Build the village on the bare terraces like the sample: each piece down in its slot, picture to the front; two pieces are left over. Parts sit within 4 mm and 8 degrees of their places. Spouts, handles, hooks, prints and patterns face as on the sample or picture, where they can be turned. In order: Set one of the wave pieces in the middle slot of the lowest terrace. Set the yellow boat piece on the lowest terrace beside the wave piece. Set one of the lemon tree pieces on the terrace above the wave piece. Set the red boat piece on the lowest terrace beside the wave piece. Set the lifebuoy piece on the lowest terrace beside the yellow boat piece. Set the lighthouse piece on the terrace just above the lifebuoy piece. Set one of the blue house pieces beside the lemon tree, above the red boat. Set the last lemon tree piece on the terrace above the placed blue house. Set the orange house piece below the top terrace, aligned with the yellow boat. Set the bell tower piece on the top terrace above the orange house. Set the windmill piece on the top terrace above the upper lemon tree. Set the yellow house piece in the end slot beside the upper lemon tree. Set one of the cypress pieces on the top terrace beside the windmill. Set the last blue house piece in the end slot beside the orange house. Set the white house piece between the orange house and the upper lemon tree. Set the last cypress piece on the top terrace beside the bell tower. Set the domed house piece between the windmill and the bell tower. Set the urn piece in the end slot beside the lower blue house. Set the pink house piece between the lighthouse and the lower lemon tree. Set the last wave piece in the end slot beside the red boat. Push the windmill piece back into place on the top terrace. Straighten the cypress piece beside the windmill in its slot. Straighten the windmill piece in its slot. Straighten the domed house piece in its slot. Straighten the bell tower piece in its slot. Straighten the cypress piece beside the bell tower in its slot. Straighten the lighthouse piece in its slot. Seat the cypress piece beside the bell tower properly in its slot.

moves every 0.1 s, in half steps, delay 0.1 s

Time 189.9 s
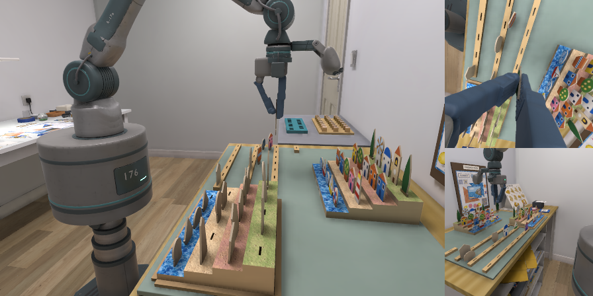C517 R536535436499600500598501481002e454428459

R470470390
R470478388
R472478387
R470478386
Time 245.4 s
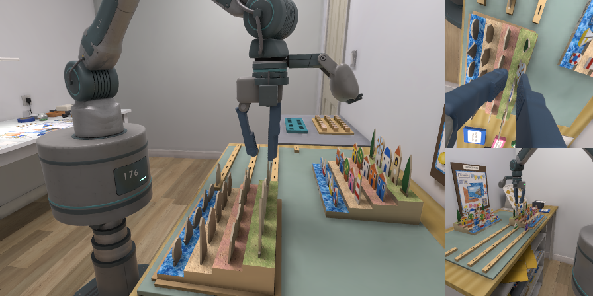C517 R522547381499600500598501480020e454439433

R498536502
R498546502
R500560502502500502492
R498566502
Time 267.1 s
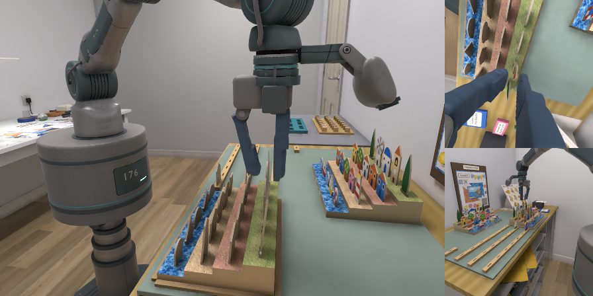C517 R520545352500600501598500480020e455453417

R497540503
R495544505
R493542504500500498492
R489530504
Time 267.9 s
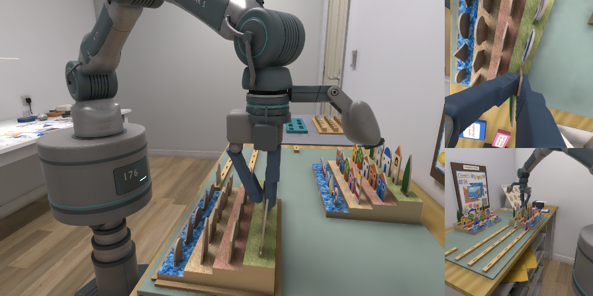C517 R517557353499600500598501480002e456455415

hold
hold
hold
hold
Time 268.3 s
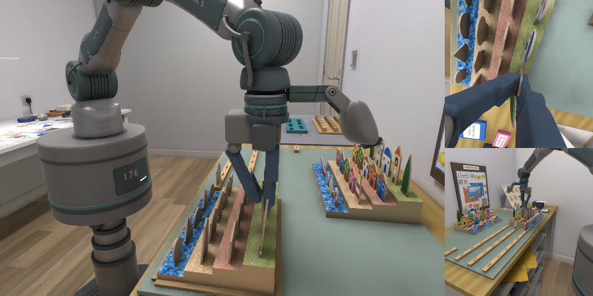C517 R516557353499600500598501480002e456455415

hold
hold
hold
hold
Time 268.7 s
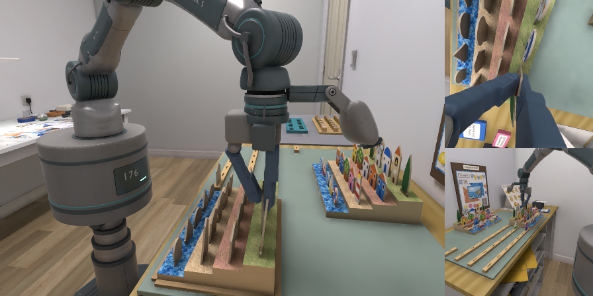C517 R516557353499600500598501480002e456455415

hold
hold
hold
hold
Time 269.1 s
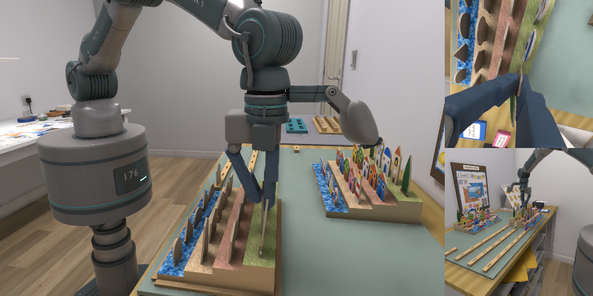C517 R516557353499600500598501480002e456455415

hold
hold
hold
hold
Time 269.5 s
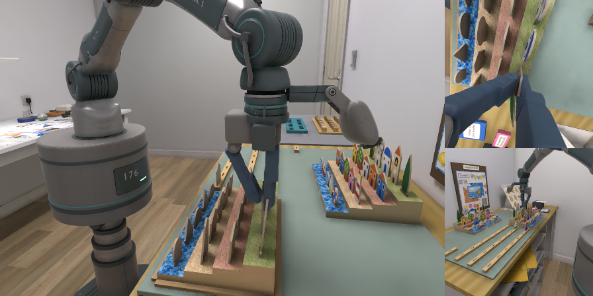C517 R516557353499600500598501480002e456455415

hold
R499498504500500500510
hold
hold
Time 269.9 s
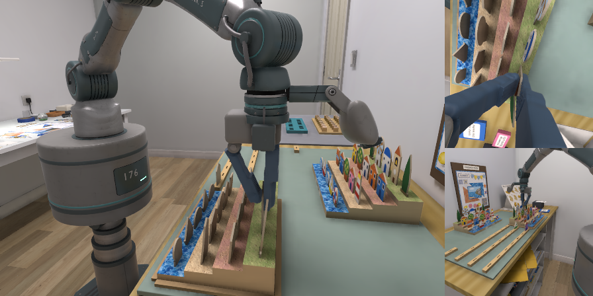C517 R516557353499600500598501480004e456455415

R500496502
R502496502
R502496502500500500493
hold
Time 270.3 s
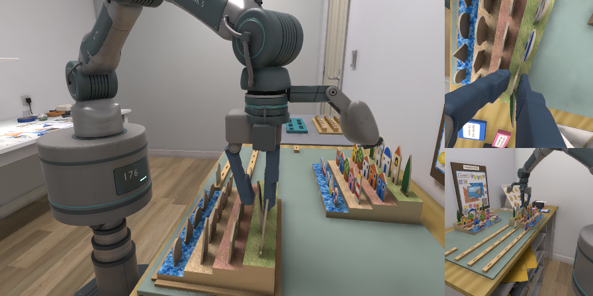C517 R516558353499600501598501480016e456455415

hold
hold
R500484502500500500506
R504464501
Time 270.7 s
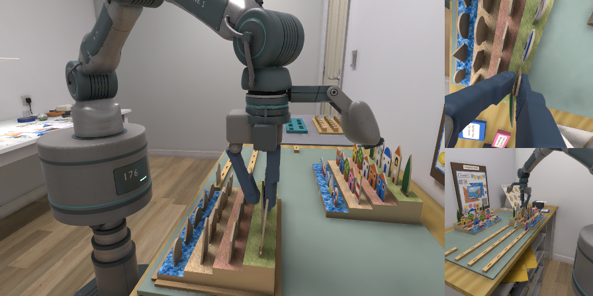C517 R517557353499600501598501480008e456455415

R504432501
R502410500
R497412476
R495436446500500500506
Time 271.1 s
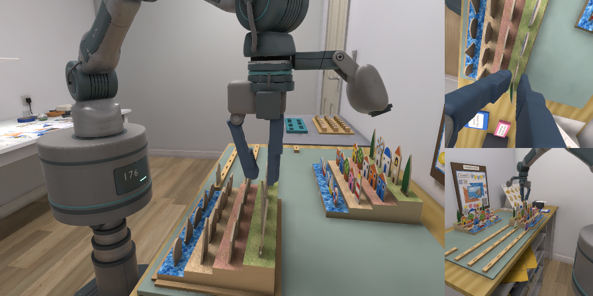C517 R517543352499600501598501480014e454452417

R493480430500500500500
R494514436
R496530460
R497530484
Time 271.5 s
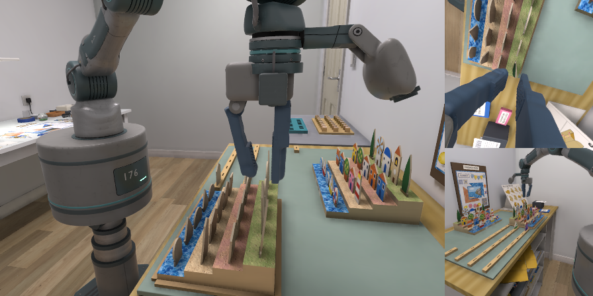C517 R517541339499600501598501480020e455460410

R498516500
R499506504
hold
hold
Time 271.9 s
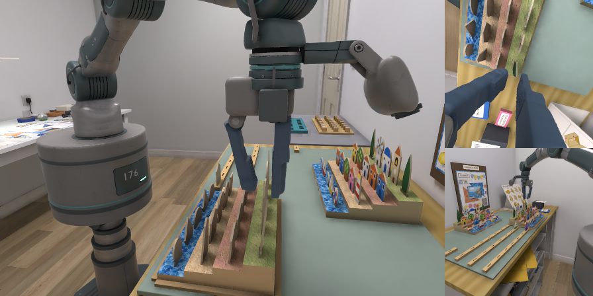C517 R517544338499600501598501480020e455463408

hold
R499508504
R499520504
R497536505
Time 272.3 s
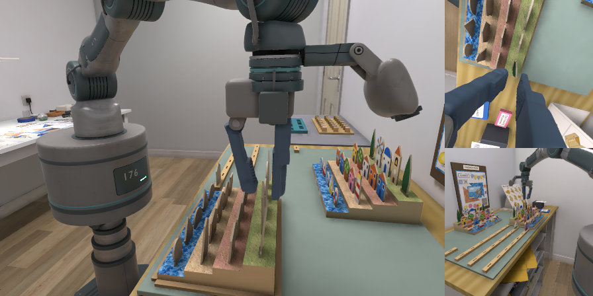C517 R517546338499600500598501480020e455463408

R495544505
R495550503
R493550504500500500492
R489536504
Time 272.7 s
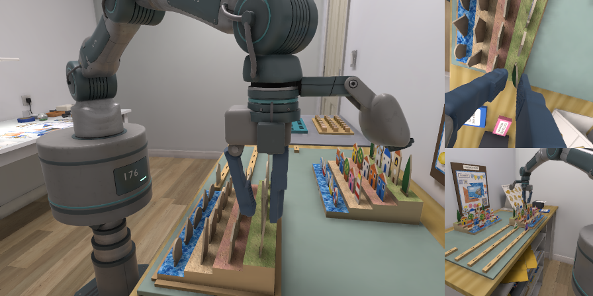C517 R516555338499600501598501480020e456465407

R487518505500500498480
R487502507
R489498506
R497498505498500500500
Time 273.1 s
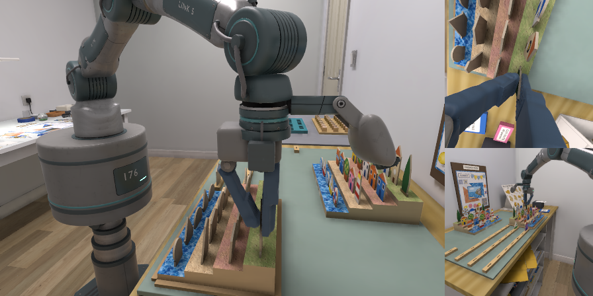C517 R514559339500600501598500480002e455465407

R497498503
hold
hold
hold
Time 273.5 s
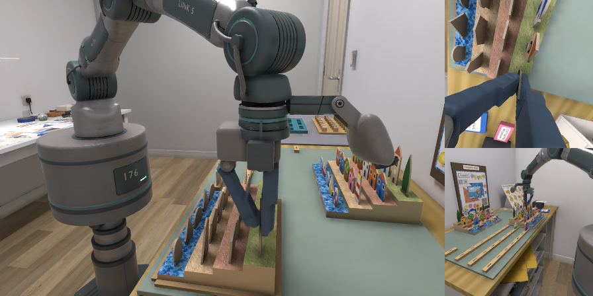C517 R513559339500600500598500480002e455464407

hold
hold
hold
hold
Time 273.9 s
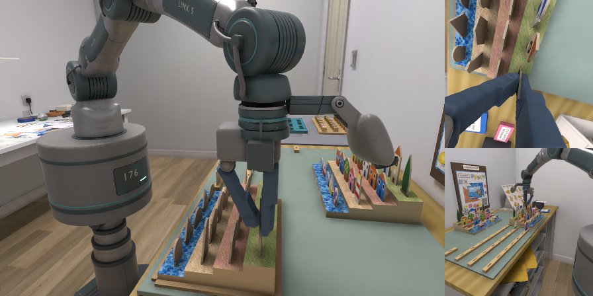C517 R513559339500600500598500480002e455464407

hold
hold
hold
hold
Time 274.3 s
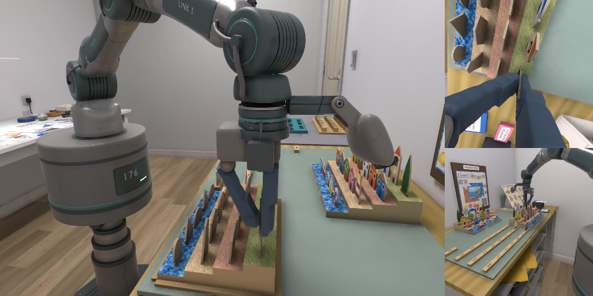C517 R513559339500600500598500480002e455464407

hold
hold
hold
hold
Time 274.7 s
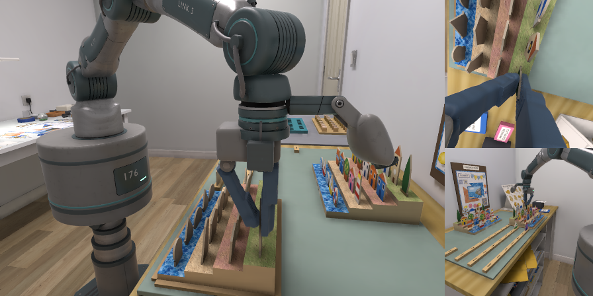C517 R513559339500600500598500480002e455464407

hold
R499498504500500500510
hold
hold
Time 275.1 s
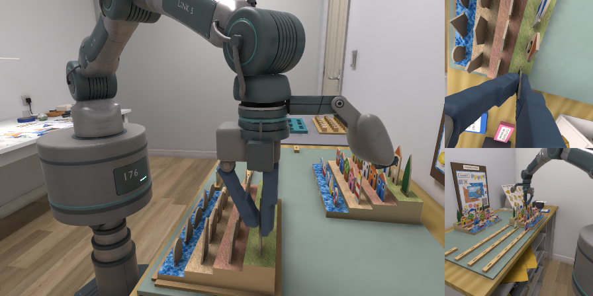C517 R513560339500600501598500480006e455464407

R500496502
hold
R500496502500500500493
hold
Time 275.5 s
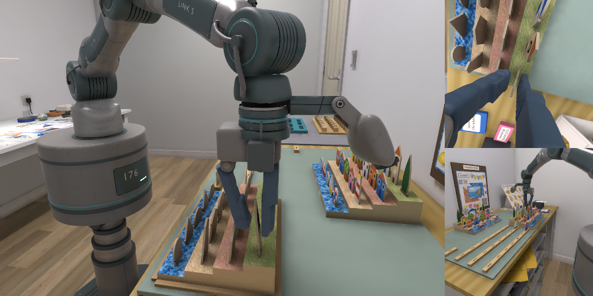C517 R513560339500600501598500480016e455464407

hold
R499496504500500500506
hold
hold
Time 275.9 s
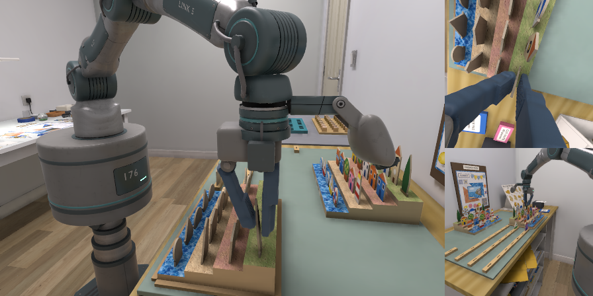C517 R514559339500600501598501480008e455465407

hold
R500494502
R502478502
R504456501
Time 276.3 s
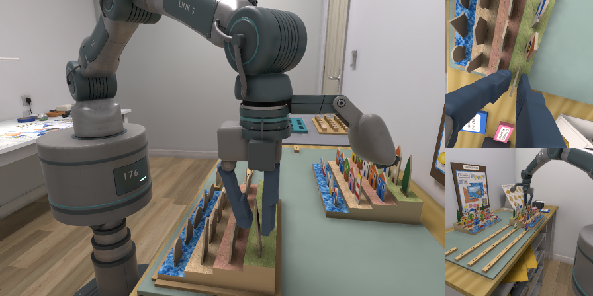C517 R514559339500600501598501480014e455465407

R502420502
R493402504
R465424509
R438468515500500500506
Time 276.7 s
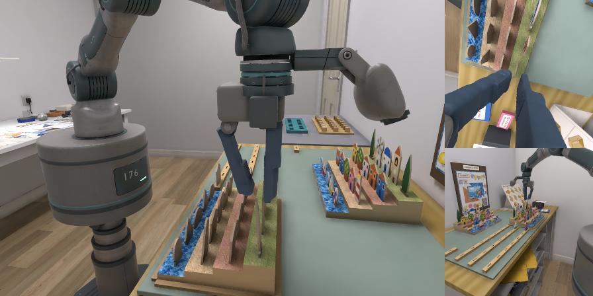C517 R513544339500600500598500480014e454460409

R420508519
R422530519
R436542518
R456542513
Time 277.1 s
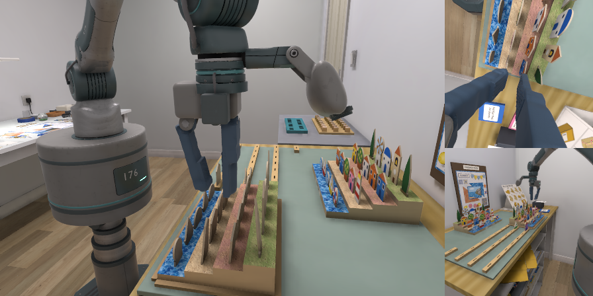C517 R498546342500600501598500480020e445448412

R477534507
R491526504
R497514503
hold
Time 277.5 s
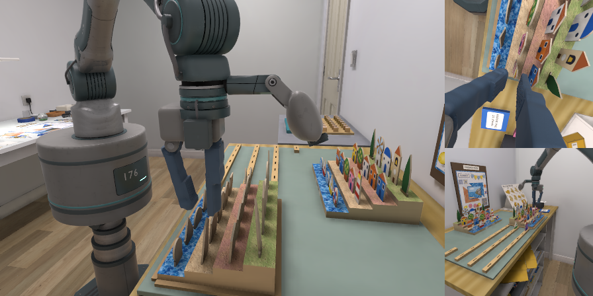C517 R494554343500600501598500480020e443447412

hold
hold
hold
R500496502
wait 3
R499506504
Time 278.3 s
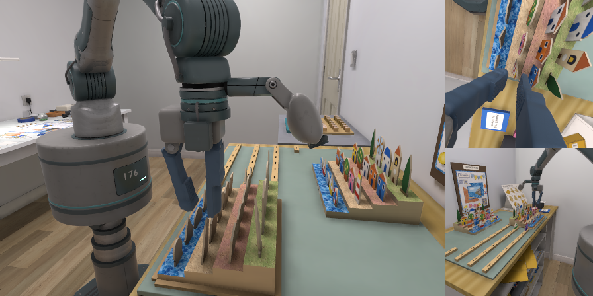C517 R494554343500600501598500480020e444448411

R499518504
R499532504
R498536502
R495540503
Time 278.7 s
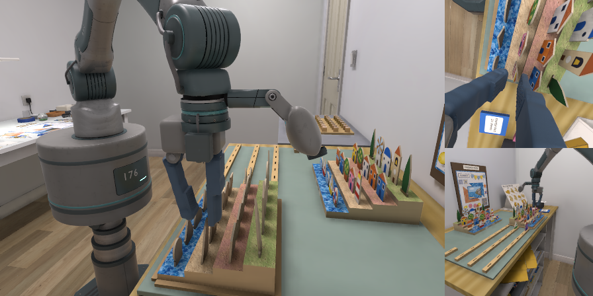C517 R494559343500600501598501480020e444449411

R493538504498500500492
R491530506
R489518506500500500481
R489504504
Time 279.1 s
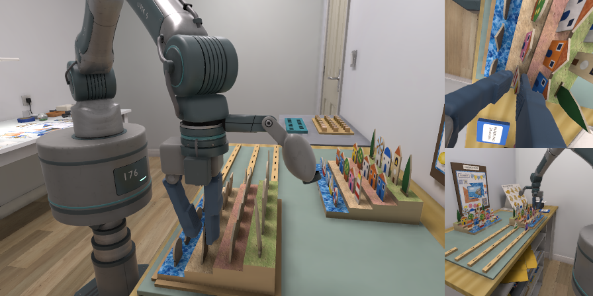C517 R493566343499600500598501480008e445452409

R490500502
R497498503
hold
hold
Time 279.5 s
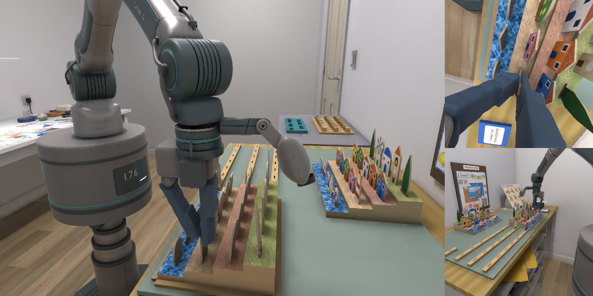C517 R492566343500600501598501480002e445452409

hold
R498498502500500500510
hold
hold
R500496502
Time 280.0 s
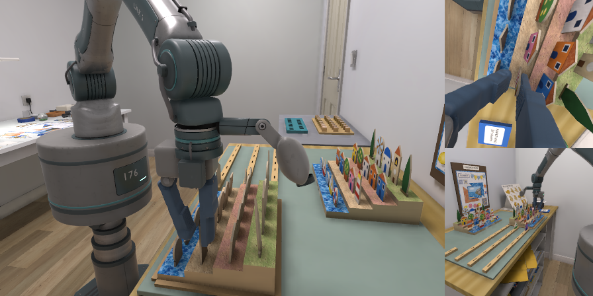C517 R491567343500600501598501480016e444451409

R502496502
R503496503500500500493
hold
hold
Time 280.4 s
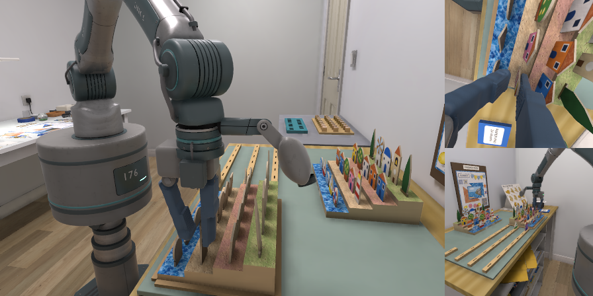C517 R492567343499600501598501480016e445452409

R498490502
R502476502498500500506
R504448501
R502420502
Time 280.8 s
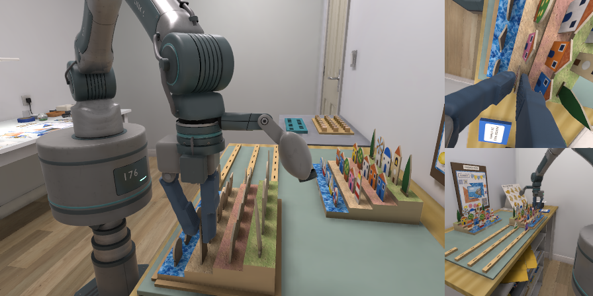C517 R492564343499600500598501480008e444451409

R491406516500504500500
R476412542500510500500
R464424569500516500500
R453436586502520500500
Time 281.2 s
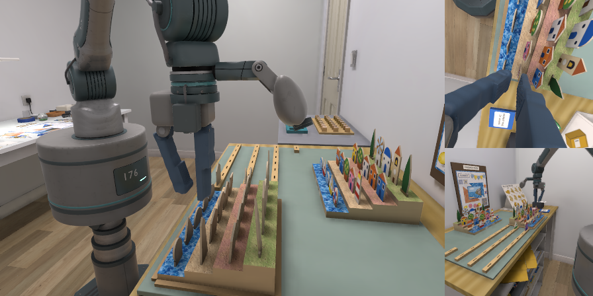C517 R490547348499600500597500475014e440441416

R448446593502522500500
R449452595502524502500
R449454597500524502500
R449456597500524502500
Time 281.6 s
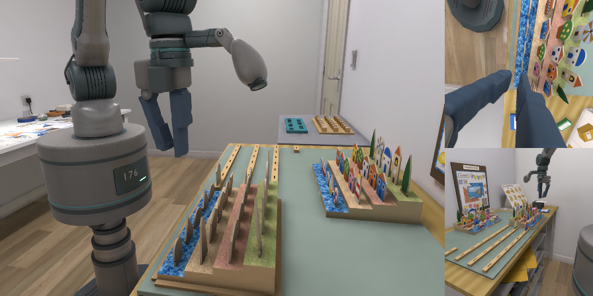C517 R479536366500600500592500460014e431426430

R450458592502520500500
R456462581502516500500
R466470562502510502500
R477478546
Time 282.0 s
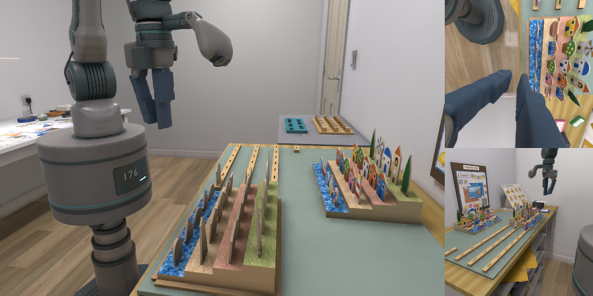C517 R470528384500600500586500449014e420416446

R487486527502502502500
hold
hold
R498498502500500500500
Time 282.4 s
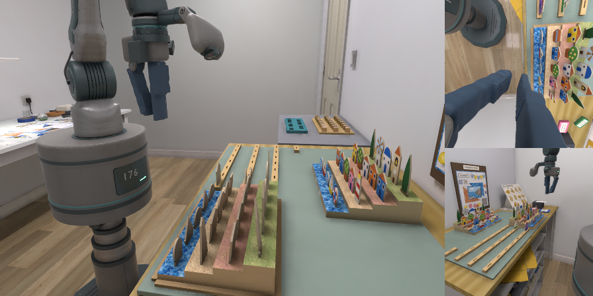C517 R468526388499600501585501447014e416413451

R498498502
hold
R505500495500498500506
R519502482
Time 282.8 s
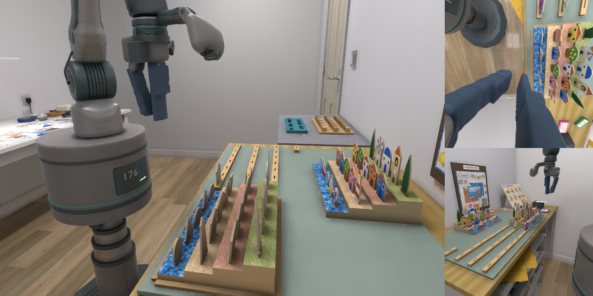C517 R467526388499600501585501447014e416413451

R537506461500494500500
R553512444500490500500
R565516429500486500500
R572516423498484500500
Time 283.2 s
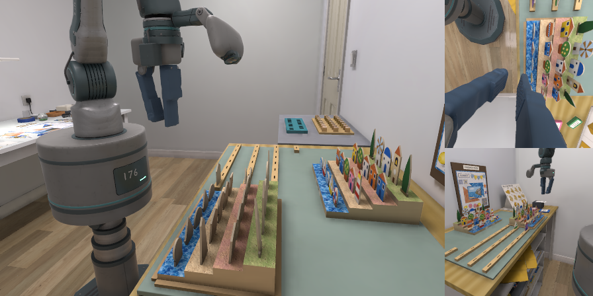C517 R476529379499600501588501452020e422417444

R573514421498482498500
R576514423498482498500
R573516421500480498500
R575516421500480498500
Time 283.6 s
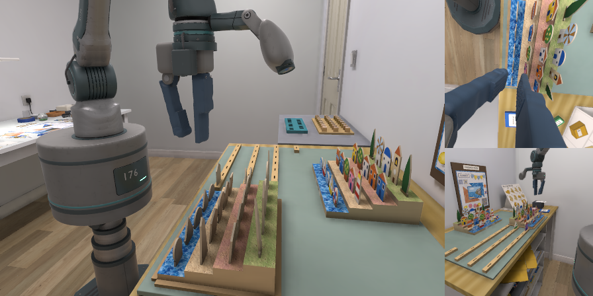C517 R492532363499600501593502463020e435428430

R573518421498482498500
R574520423498484498500
R565524431498486498500
R555530441498488498500
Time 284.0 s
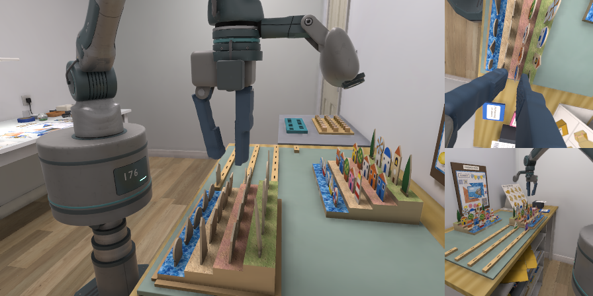C517 R507536346498600501597502475020e447445417

R538530459
R521528481
R505520497
hold
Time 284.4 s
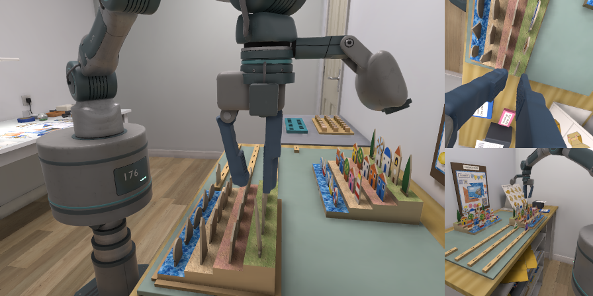C517 R514543339499600501598501479020e453459409

R498500502
hold
hold
R498510502500498498500
R498522502
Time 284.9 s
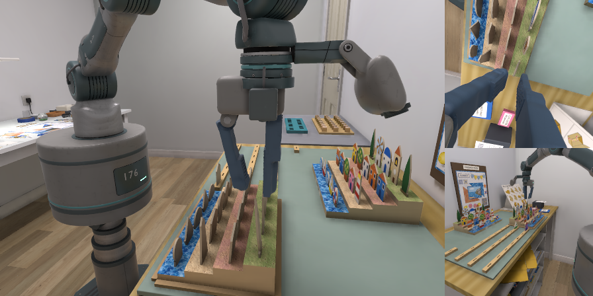C517 R514544339499600500598501479020e454460409

R498538502
R499546504
R499550504
R499548504500500500492
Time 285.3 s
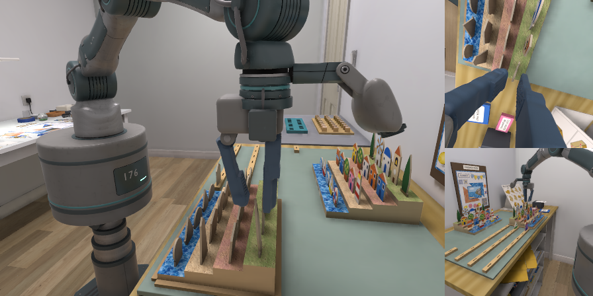C517 R514551339500600500598500480020e454462408

R498536502
R498518502
R498502502
hold
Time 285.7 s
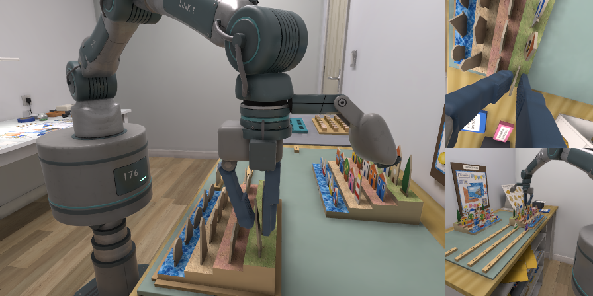C517 R514559339500600501598501480012e455465407

R498498502500500500488
hold
hold
hold
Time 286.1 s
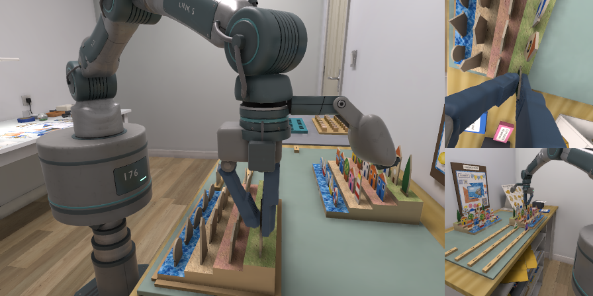C517 R514559339499600501598501480002e455465407

hold
hold
R499496504500500498510
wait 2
R500498502
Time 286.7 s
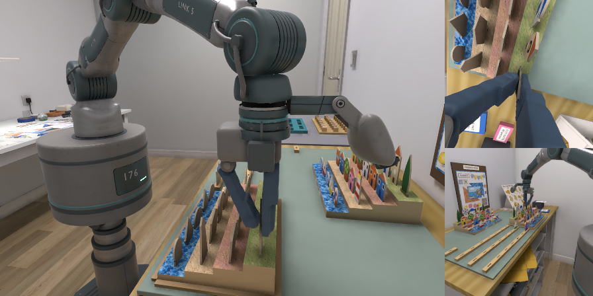C517 R514559339500600501598500480012e455464407

hold
R500498502500500500493
hold
hold
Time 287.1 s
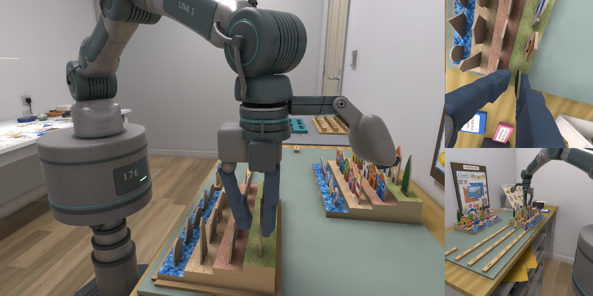C517 R514560339500600501598500480016e455465407

R500486502
R502470502498500500506
R502440502
R503410503
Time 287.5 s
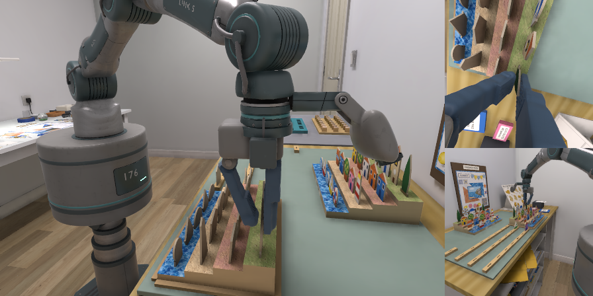C517 R514557338500600501598500480008e455464407

R489396515
R466408534
R443426551
R429442562
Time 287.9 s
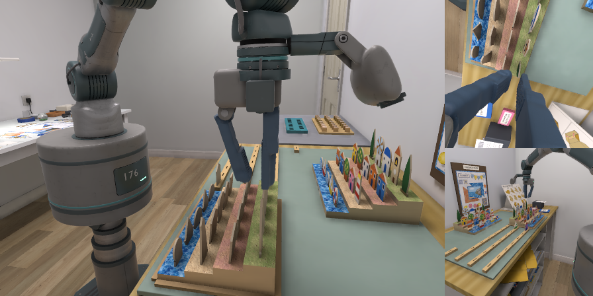C517 R512540341500600500598500480014e451454412

R423452570
R421458572
R428462566
R436466556
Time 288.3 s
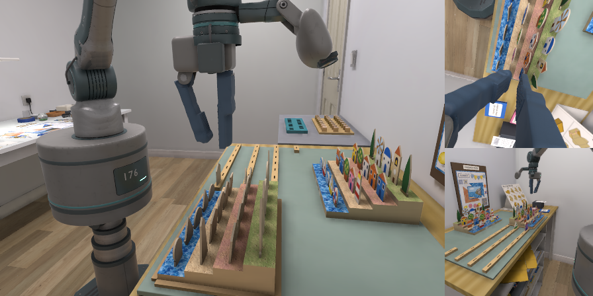C517 R497530354501600500598499480014e439434424

R452474545
R466480532
R480488521
R490494510
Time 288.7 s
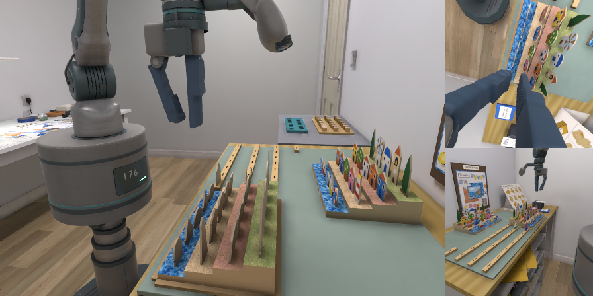C517 R487524363500600500598499480014e431425432

hold
hold
hold
hold
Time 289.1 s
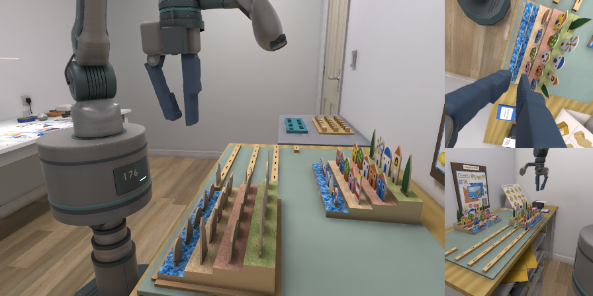C517 R486524364500600500598500480014e430424433

hold
hold
hold
hold
